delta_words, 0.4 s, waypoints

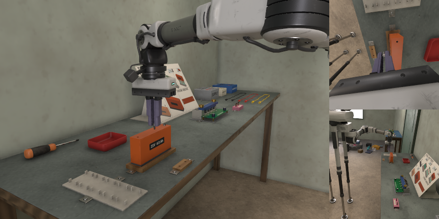R -29 182 672, 0 100 0, -91 0 42, 8. Base. Camera 323, 0 22 98, 100 1 0

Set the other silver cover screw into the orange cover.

R left 38 up 1 away 3 ccw 34 close 8 B500500500
